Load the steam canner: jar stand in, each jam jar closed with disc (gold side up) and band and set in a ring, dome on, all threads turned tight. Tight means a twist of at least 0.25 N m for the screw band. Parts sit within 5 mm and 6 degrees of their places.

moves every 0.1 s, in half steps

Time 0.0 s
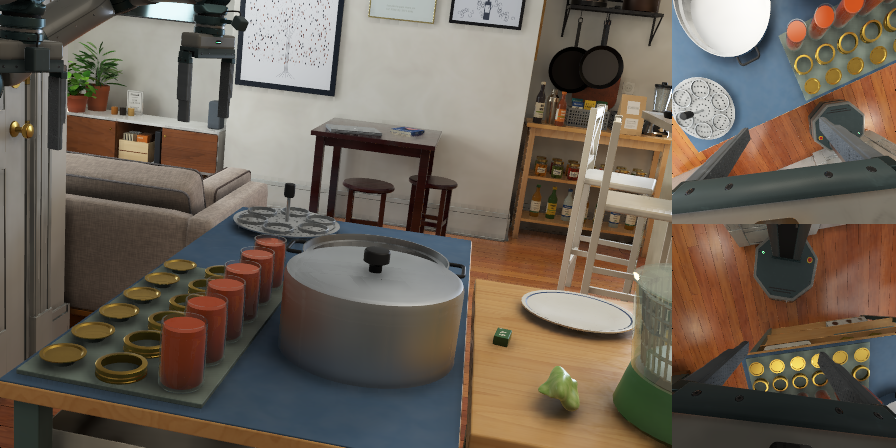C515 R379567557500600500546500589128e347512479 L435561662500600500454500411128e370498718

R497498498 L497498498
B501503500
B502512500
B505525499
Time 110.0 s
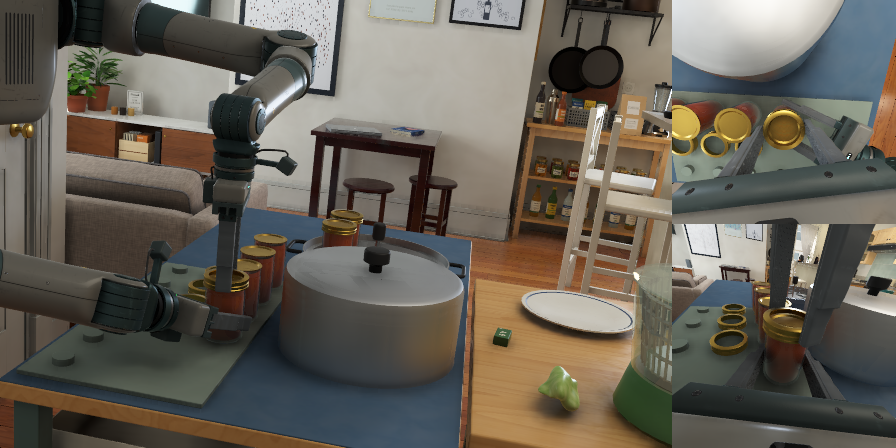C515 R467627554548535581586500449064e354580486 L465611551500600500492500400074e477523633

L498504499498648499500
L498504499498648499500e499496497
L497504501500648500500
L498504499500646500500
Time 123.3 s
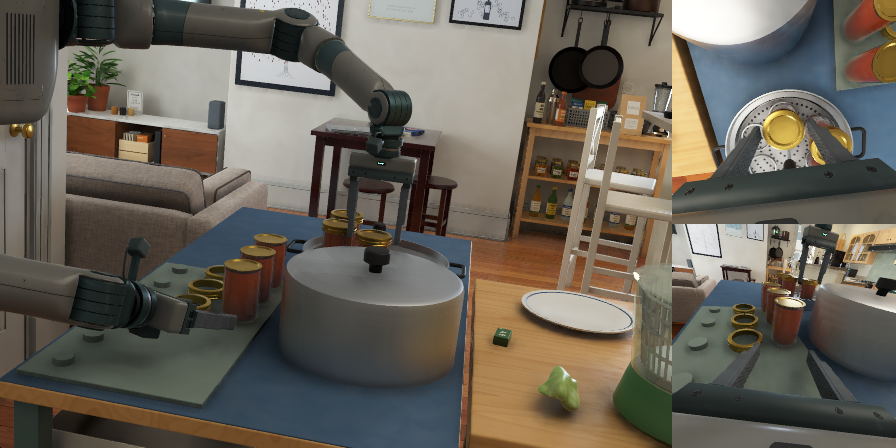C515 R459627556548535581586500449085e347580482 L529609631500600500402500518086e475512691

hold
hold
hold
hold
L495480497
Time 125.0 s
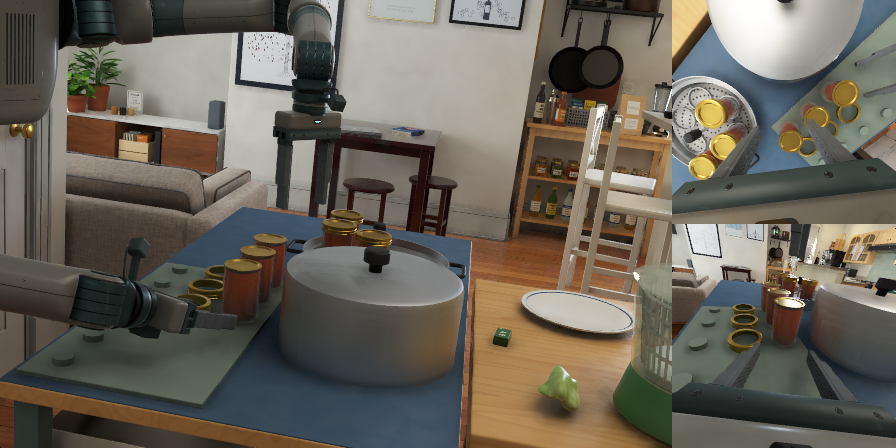C515 R459627555548535581586500449085e347580482 L489589605501600500433501426086e475498686

L368508417499398502500
L368514417499398502500e519492405
L371524419499398502500e517498395
L372532421498398503500e513506386
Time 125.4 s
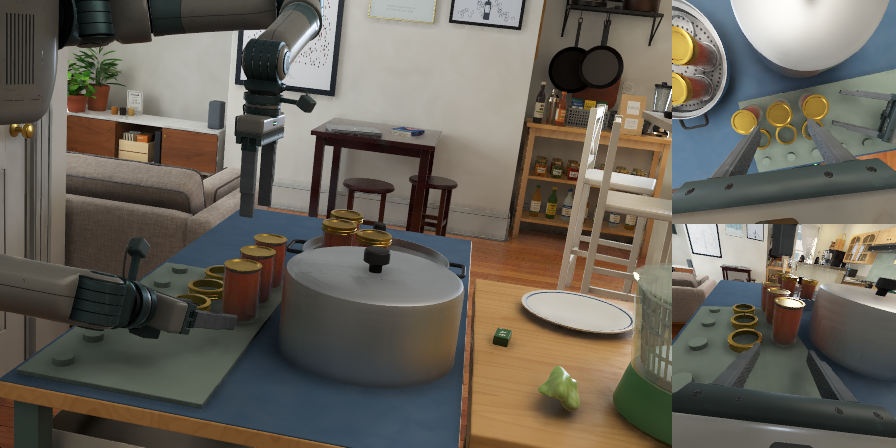C515 R459627555548535581586500449085e347580482 L469591592501600500483500401086e478496672

L379550425499398502500e513520383
L387574432499398502500
L406600443499408502500
L433624460499426502500
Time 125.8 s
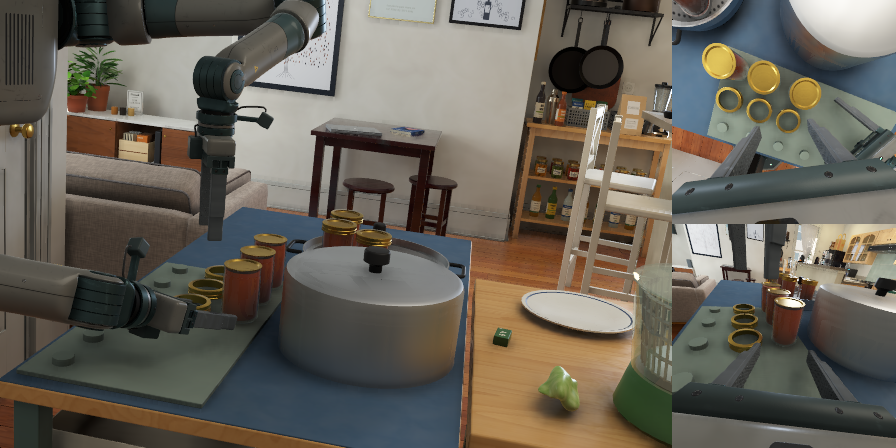C515 R459627555548535581586500449085e347580482 L451602581501600501537500407086e480502653

L460624478497450501500e501592441
L480606491e501574466
L491574500
hold
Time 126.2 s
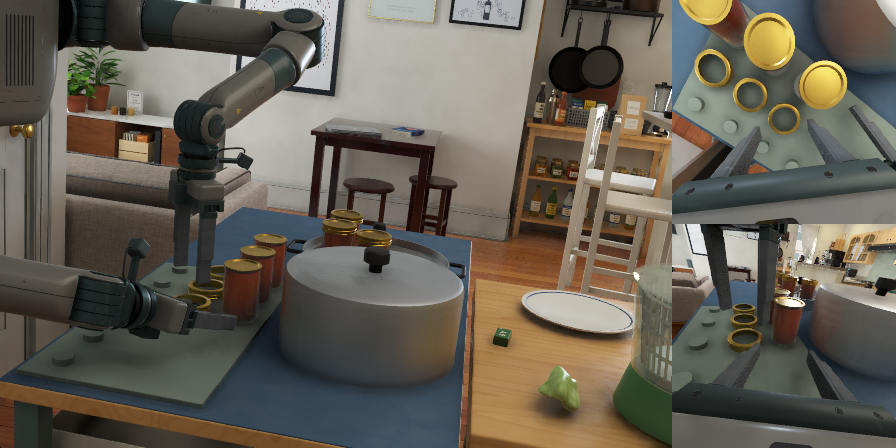C515 R459627555548535581586500449085e347580481 L446619577500600500556500417086e480514646

L497516501
hold
hold
hold
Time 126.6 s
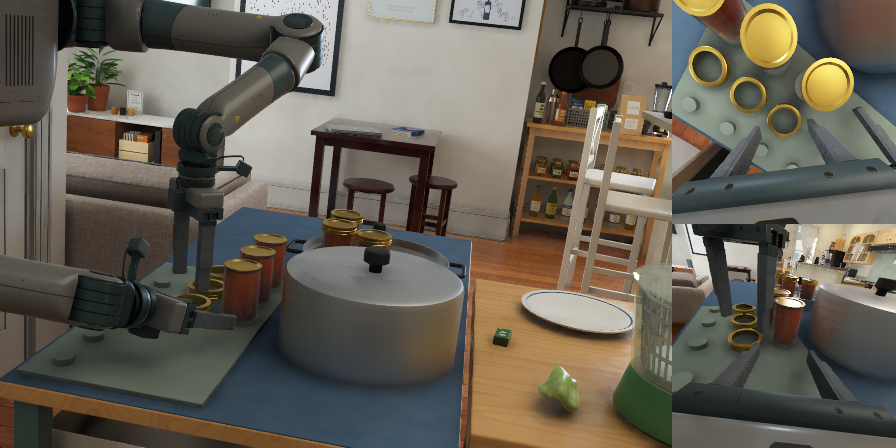C515 R459627555548535581586500449085e347580481 L446622577500600500556500417086e480516645

hold
L499498502
L501498503
hold
L501500503
hold
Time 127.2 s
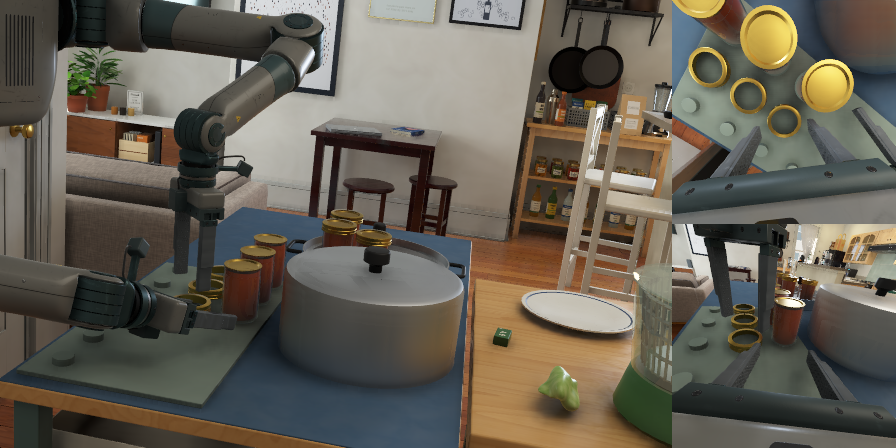C515 R459627555548535581586500449085e347580481 L447622578500600500556500417086e480516646

hold
L499498502
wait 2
L497508501
L498522499
L497542498
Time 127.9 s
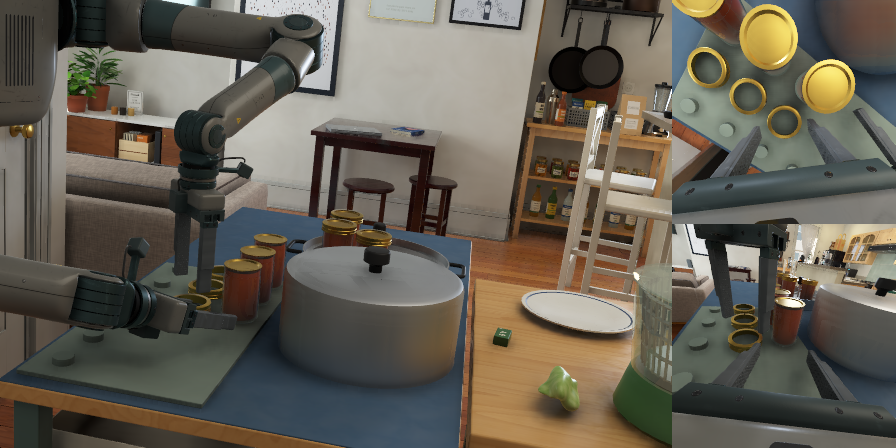C515 R459627555548535581586500449085e347580481 L447623578500600500556500417086e480517646

L497558496
L497558498
L498548499
L497528501
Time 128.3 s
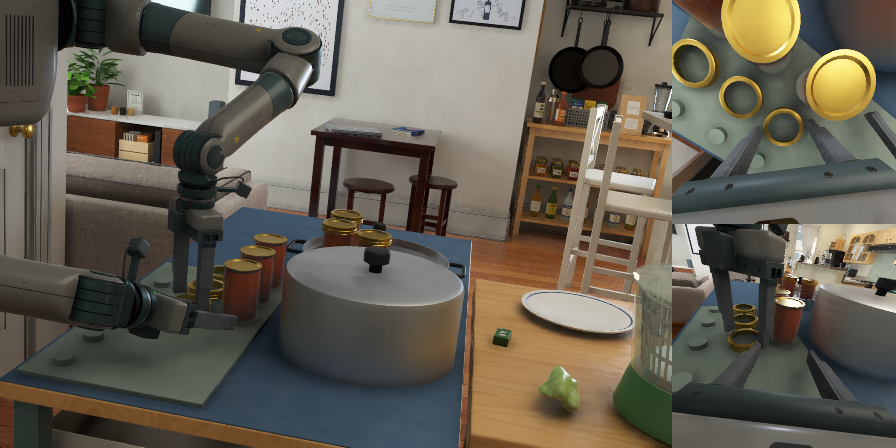C515 R459627555548535581586500449085e347580481 L447632577500600500556500417086e479523644

L497514501500500500500
hold
hold
hold
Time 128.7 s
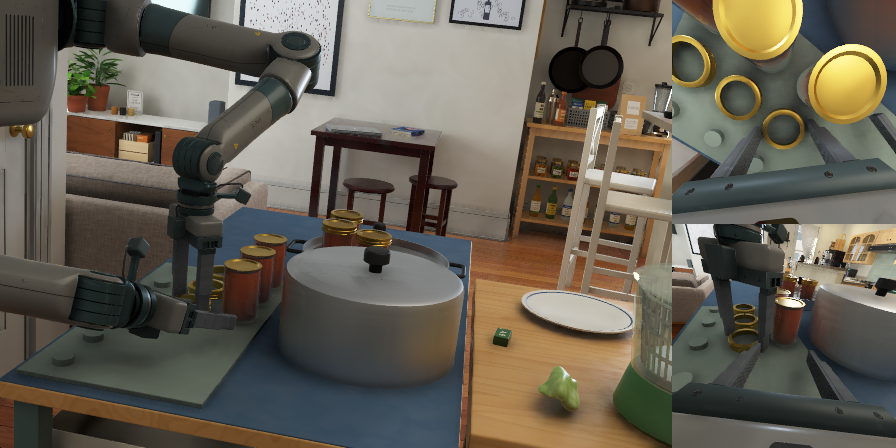C515 R459627555548535581586500449085e347580481 L447634577500600500556500417086e479525644

L499498502500500500482
hold
hold
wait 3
L497494501
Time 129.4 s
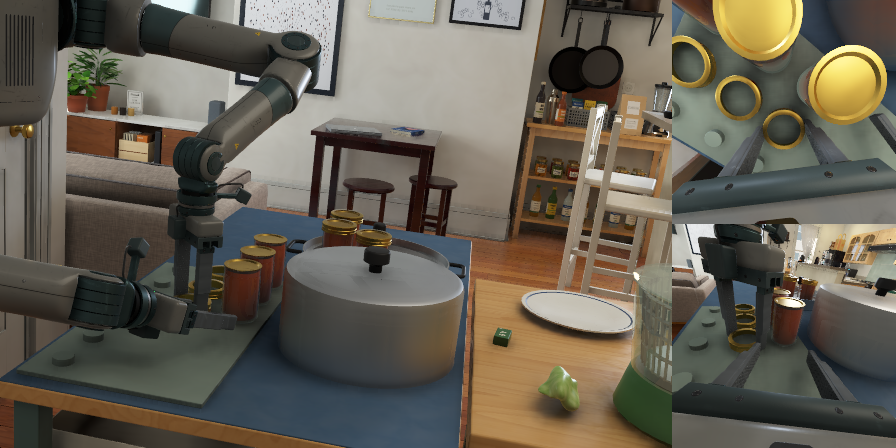C515 R459627555548535581586500449085e347580481 L447634577500600500556500417074e479525644

R498498503 L497484501e500486496
R504498514 L497460501e502472501
R512498527 L497430501e503452506
R528498552 L499396502500496500500e506430515
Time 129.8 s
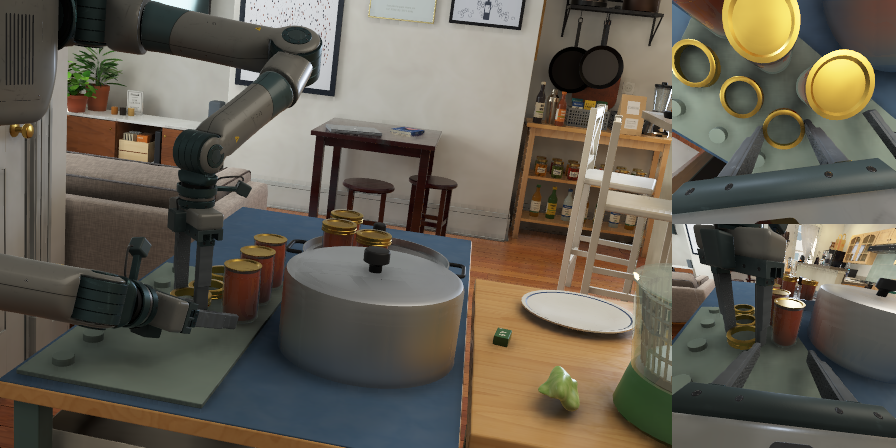C515 R460627557548534581586500449085e348580482 L447629577500600500556500417074e479521644

R541498574 L502368501500492500500e503414520
R550498590 L510352499500484500500e502404529
R553496594 L522350498502476501500e499406531
R545496580 L548372492502468501500e497422530
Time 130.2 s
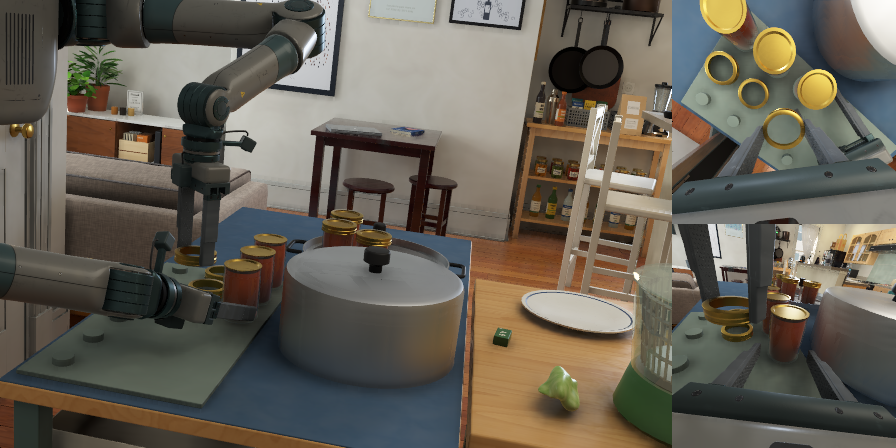C515 R467627569548534581586500449085e357581489 L448607577500600499562499422074e480506649

R531498559 L572410490502462501500
R518498533 L591464485500460500500
L597508483500462500500
L582534484501470498500
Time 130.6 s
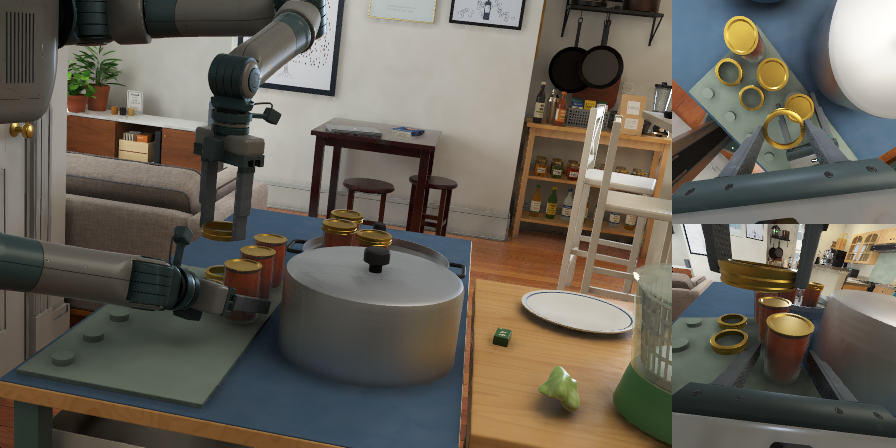C515 R471627577548535581586500449085e362581494 L461598575499600500577501436074e480501653

L559540489499478497500
L532528495499488497500
R495496502501500498471 L513514498
hold
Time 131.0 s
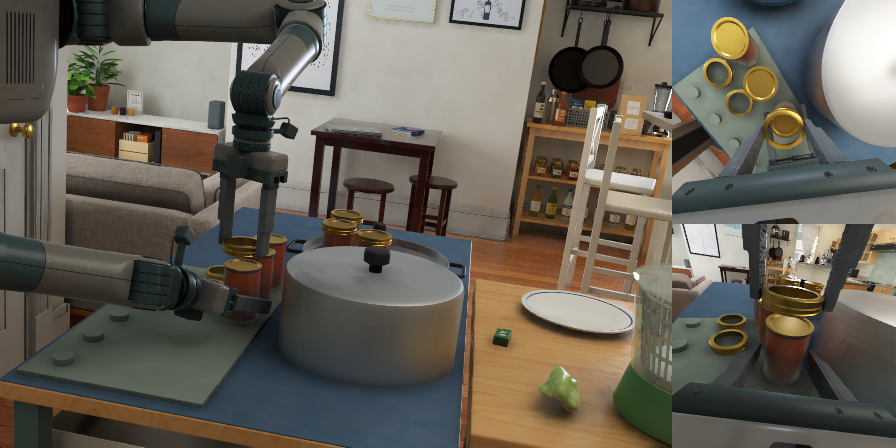C515 R472627577548535581586500449074e362581494 L469603574500600500583500444074e480505653

R497498501
hold
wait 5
L497498498
hold
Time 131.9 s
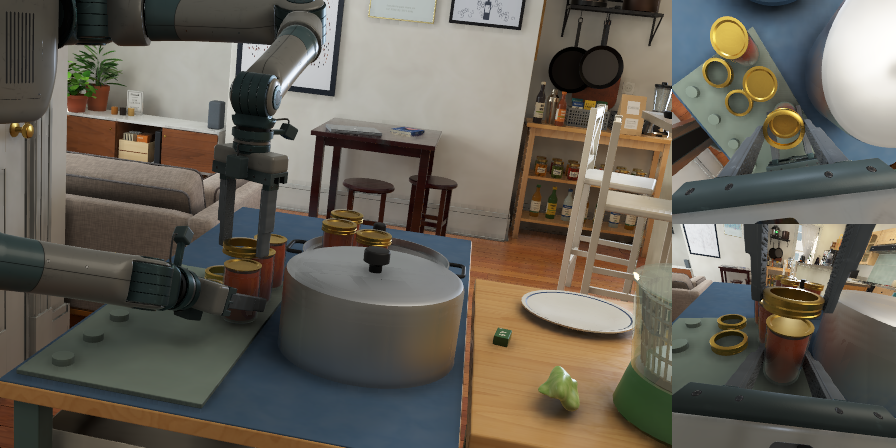C515 R471627577548534581586500449064e362581494 L469604574500600500583500444074e480505652

hold
hold
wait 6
L498504499
L500510500
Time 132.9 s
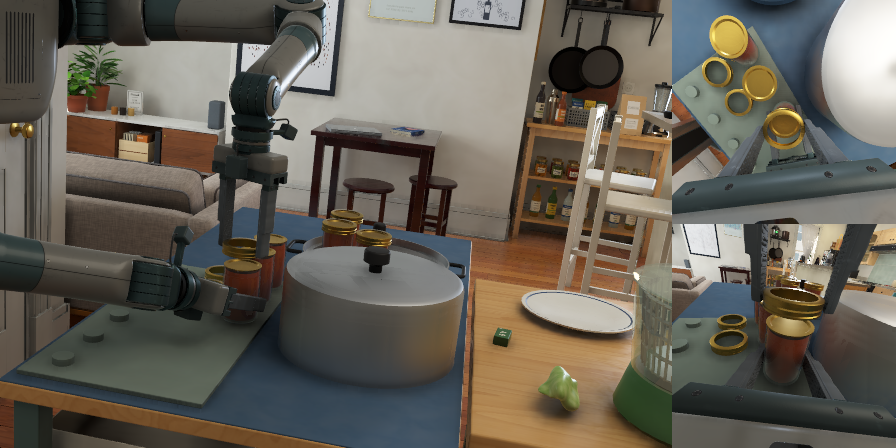C515 R471627577548534581586500449064e362581494 L469604573500600500583500444074e480505652

L500520500
L501528498e500514491
L498530499
L498530499
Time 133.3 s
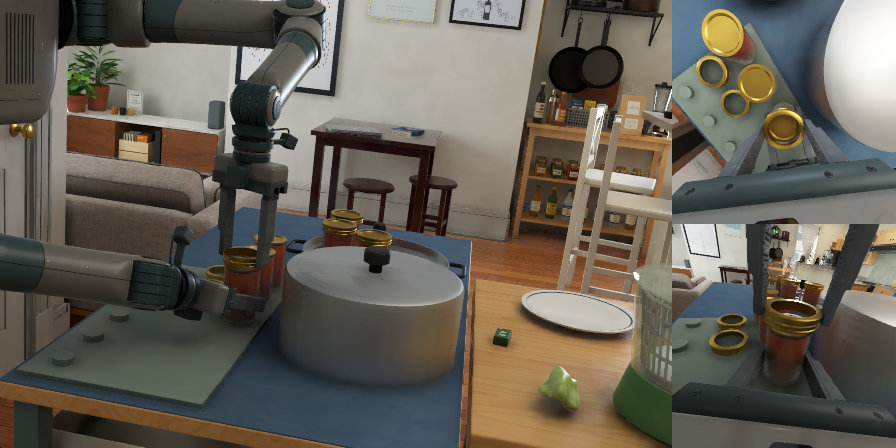C515 R472627577548534581586500449064e362581494 L469608573500600500583500444074e480507651

L497522501
L497518501500506500500
L497510501500544500500
L497504501501588498500e499500493
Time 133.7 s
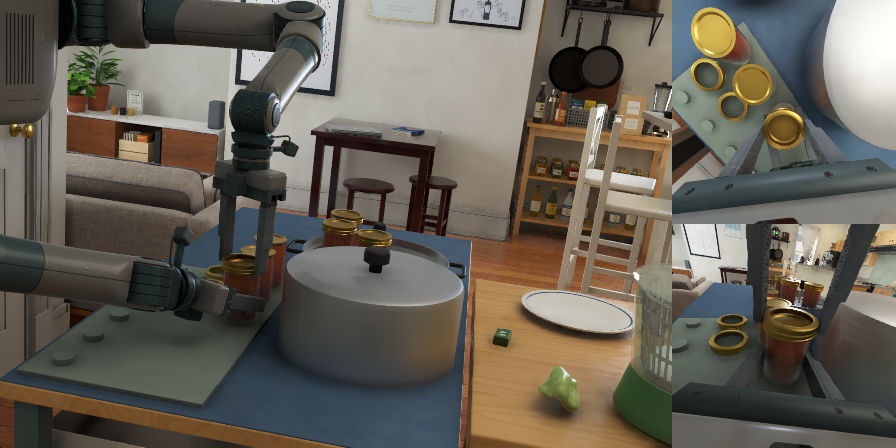C515 R472627577548534581586500449064e362582494 L469611573500600500576500435074e480509651

L497504501501622498500
L499504502500638500500e499496493
L500504500498644499500
L500504500498648499500
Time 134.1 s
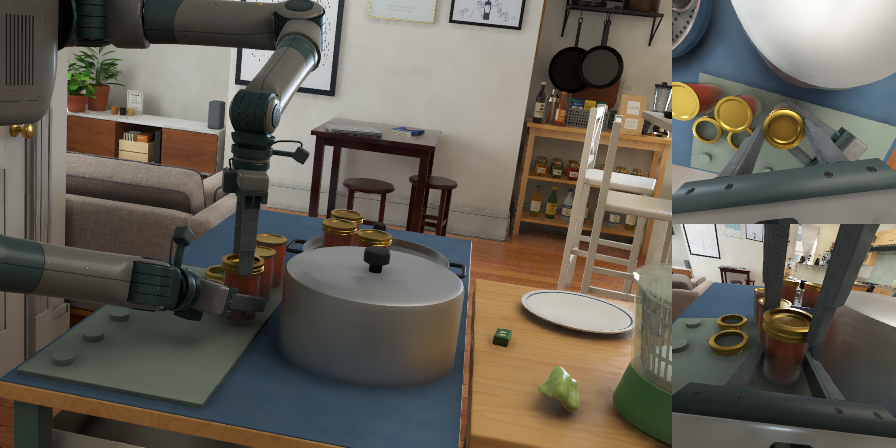C515 R472627577548534581586500449064e362582494 L469611573500600500513500401074e480508650

L500504500498648499500e499500493
L500504500498648499500
L498504499498648499500
L498504499498648499500
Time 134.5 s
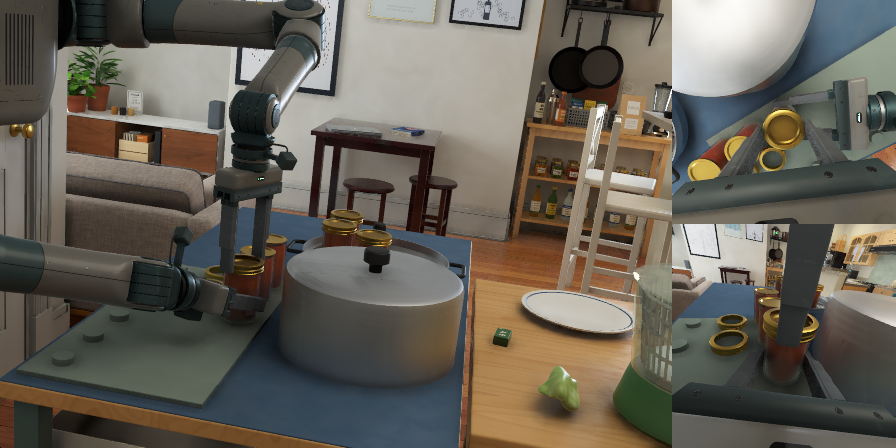C515 R472627577548534581586500449064e362582494 L469611573500600500445500416074e480508650

L498504499498648499500e499502493
L498504499498646499500
L498504499498646499500
L498504499500646500500e499500493
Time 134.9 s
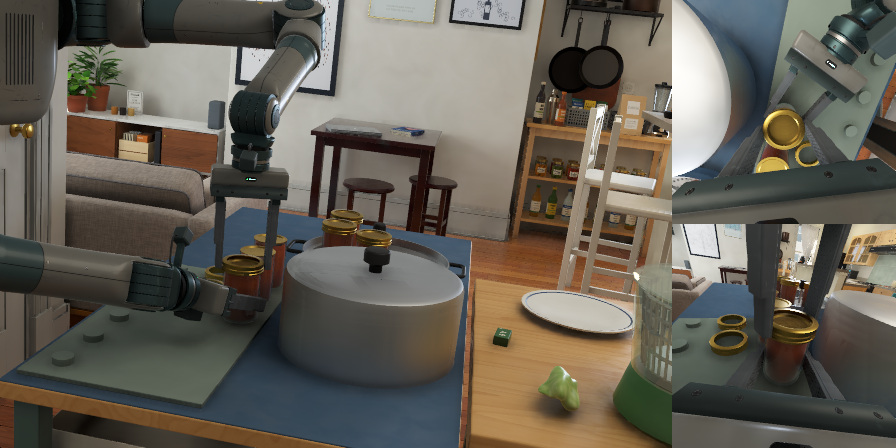C515 R472627577548534581586500449064e362582494 L469611573500600500400500491074e480508650

L498504499500648500500
L498504499500648500500
L497502498500648500500e500502496
L497502498500648500500
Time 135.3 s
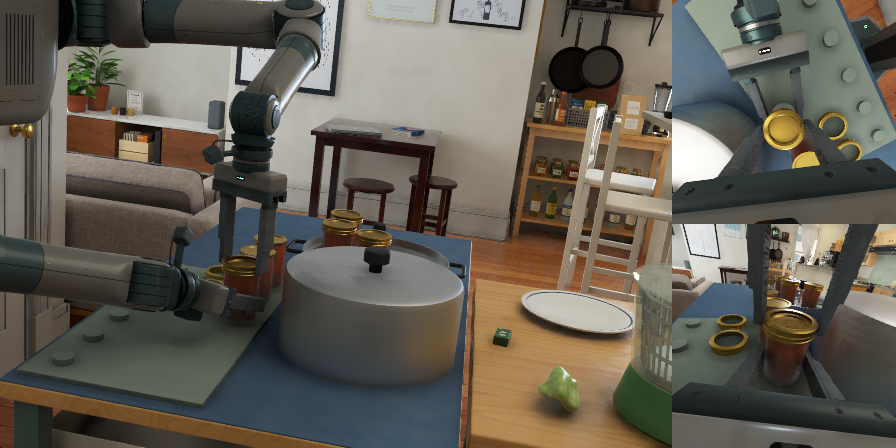C515 R472627577548534581586500449064e362582494 L469612573500600500418500558074e480508650

L497502498500648500500e500500496
L496502500500648500500
L496502500500648500500e499502493
L496502500500648500500
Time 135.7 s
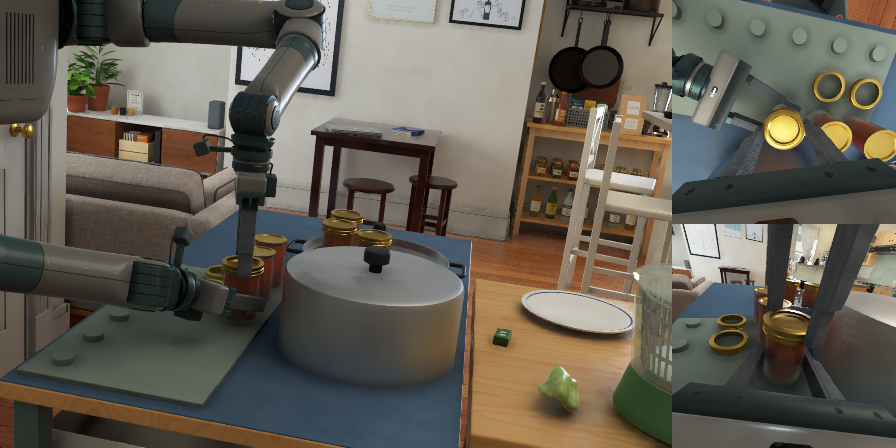C515 R472627577548534581586500449064e362582494 L470612573500600500495500600074e480507649

L496502500500646500500e499498493
L497502501500646500500
L497502501500646500500
L497502501500648500500e499502493
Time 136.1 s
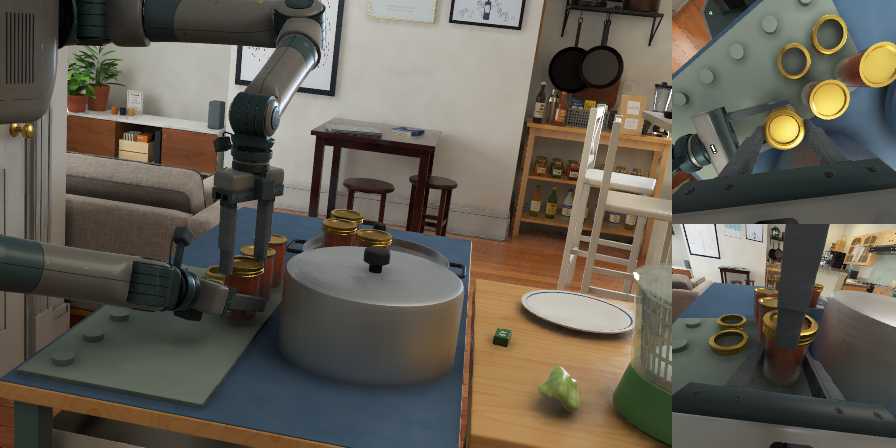C515 R472627577548534581586500449064e362582494 L469612573500600500568500573074e480507649

L496502503500648500500
L496502503500640500500
L496502503500602500500
L496500503500560500500
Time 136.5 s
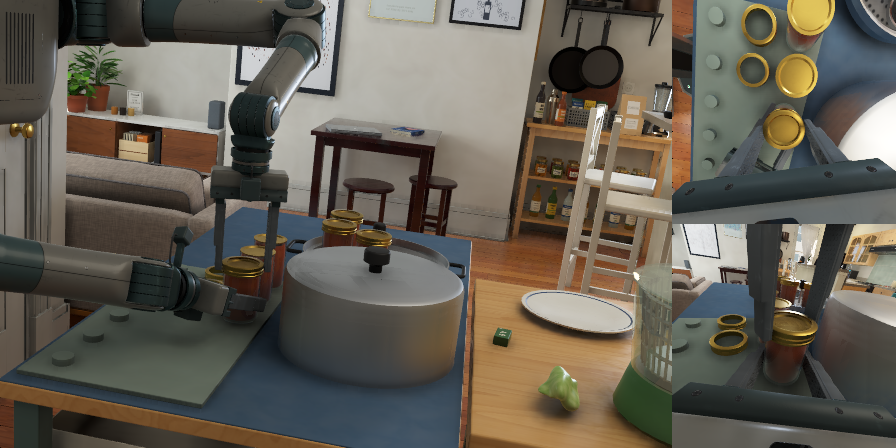C515 R472627577548534581586500449064e362582494 L469612573500600500599500513074e480507649

hold
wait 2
L499500502
hold
hold
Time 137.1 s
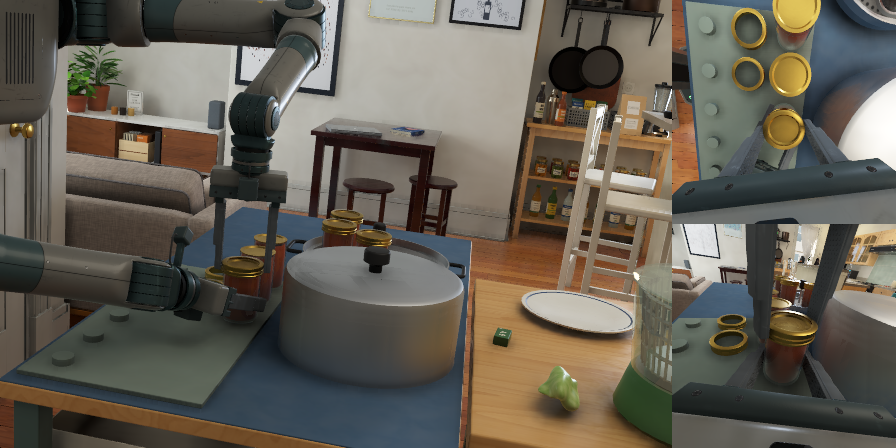C515 R472627577548534581586500449064e362582494 L469612573500600500600500506074e480507649

L499500502500500500510
L499500502500500500508
L497500501
Le499496490
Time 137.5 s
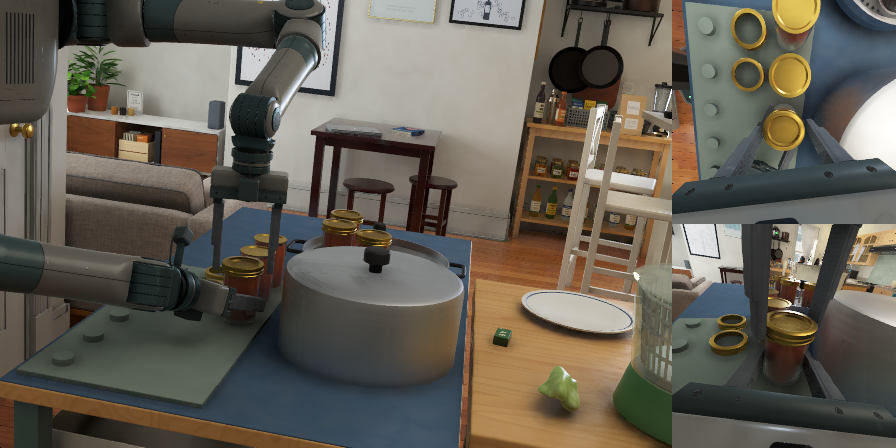C515 R472627577548534581586500449064e362582494 L469613573500600500600500506082e480507649

L496498500500476500500
L498498499500432500500
L498496499500388500500e499502493
L497498501500362500500
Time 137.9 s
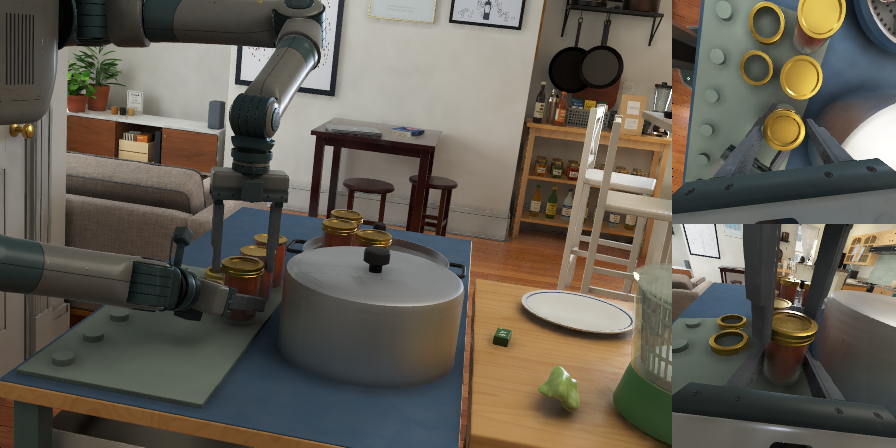C515 R472627577548534581586500449064e362582494 L469613573500600500594500533082e480507649

L497498501500354500500
L497498501500350500500e500504500
L497498501500350500500
L497498501500350500500
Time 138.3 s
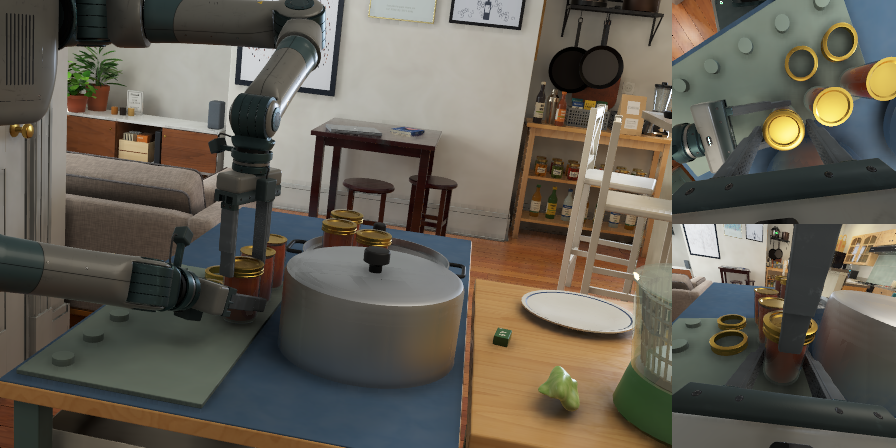C515 R472627577548534581586500449064e362582494 L469613573500600499540500591082e480507649

L497498501502350501500e500504496
L497498501502350501500
L498498499502348501500
L498498499500348500500e499504493
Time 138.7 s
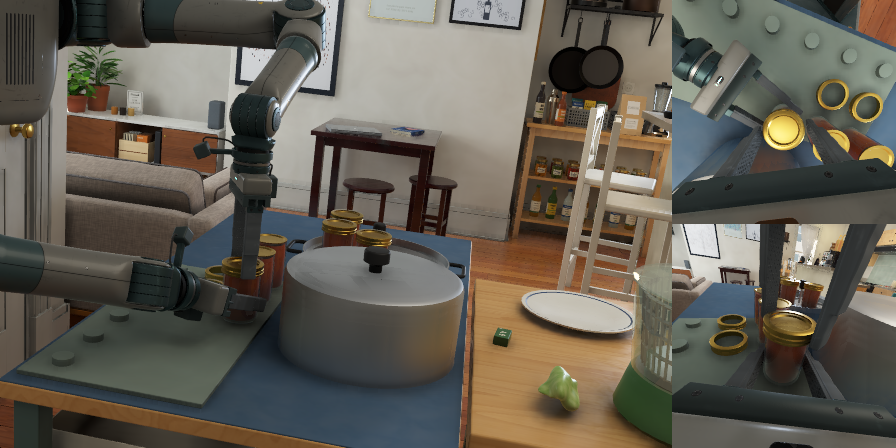C515 R472627577548534581586500449064e362582494 L469612573500600500470500595082e480508650

L498498499500348500500
L497498501500350500500
L497498501500374500500e499504493
L497498501500418500500
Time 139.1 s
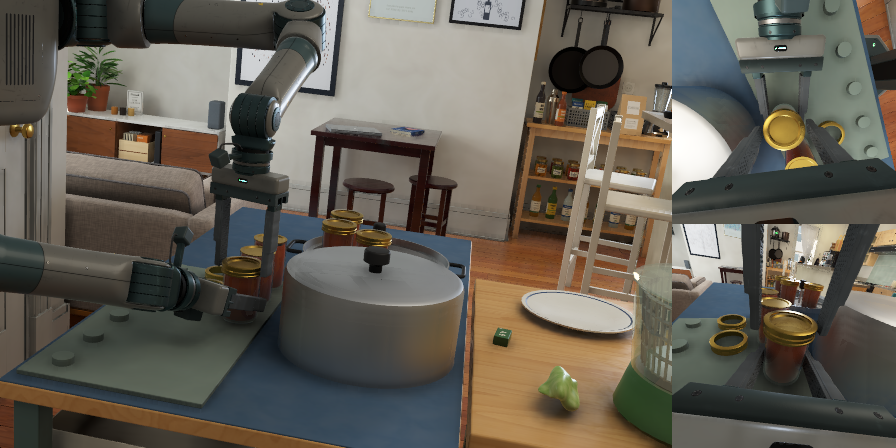C515 R472627577548534581586500449064e362582494 L469612573500600500406500534082e480508650

hold
hold
hold
hold
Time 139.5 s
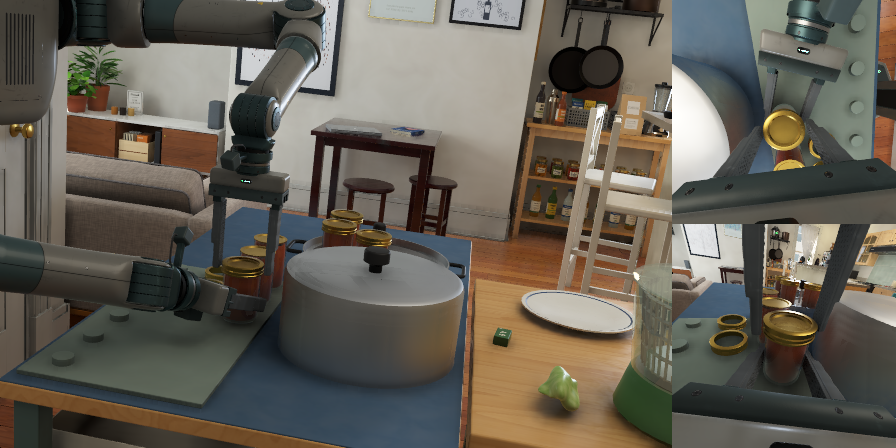C515 R472627577548534581586500449064e362582494 L469612573500600499401500517082e480508650

L497498501500500500486
hold
hold
hold
L497498501500526500500
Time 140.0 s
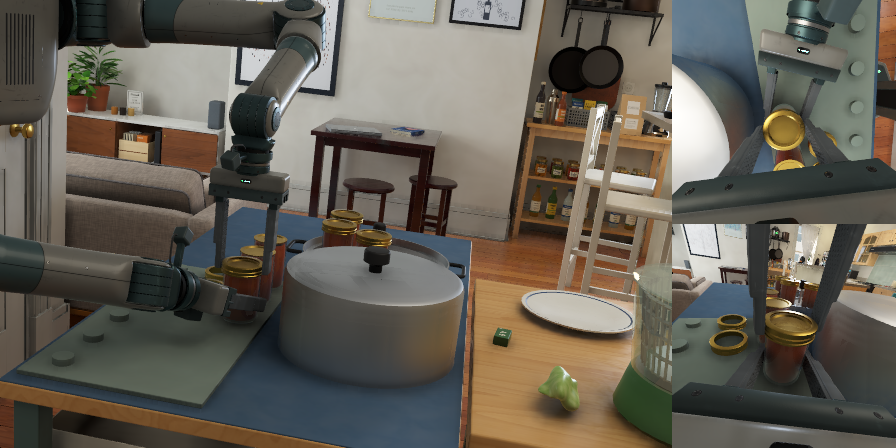C515 R472627577548534581586500449064e362582494 L469612573500600499402500517073e480508650

L497500501501570498500
L497500501501612498500
L497500501501636498500e499498493
L497500501500646500500
